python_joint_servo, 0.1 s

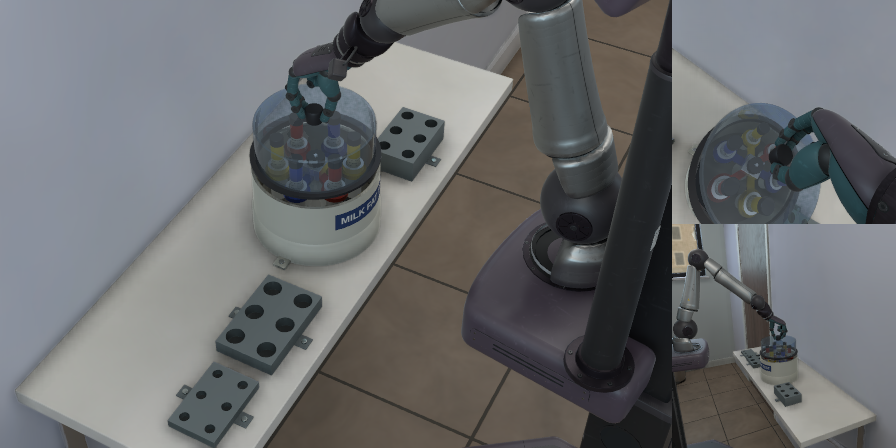R joints -14 18 -26 113 -127 -24 118, 537 -19 243, 0 0 -100, 99 17 0, 22, tips 15 29 124, 23 65 125, 5 66 125, -10 43 56, -22 42 51. Torso joints 719. Base. Camera -320 1060 1365, 43 -56 -71, -80 -60 0
arm.servo_j([-0.244, 0.310, -0.455, 1.966, -2.217, -0.414, 2.053])
arm.gripper.move(0.022)
arm.move_thumb(0.015, 0.029, 0.124)
arm.move_index(0.023, 0.065, 0.125)
arm.move_middle(0.005, 0.066, 0.125)
arm.move_ring(-0.010, 0.043, 0.056)
arm.move_little(-0.022, 0.042, 0.051)
torso.move(0.719)
base.move(0.000, 0.000, 0.000)

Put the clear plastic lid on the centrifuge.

arm.servo_j([-0.232, 0.317, -0.436, 1.980, -2.185, -0.390, 2.016])
arm.gripper.move(0.007)
arm.move_thumb(0.016, 0.050, 0.117)
arm.move_index(0.022, 0.054, 0.122)
arm.move_middle(0.005, 0.055, 0.121)
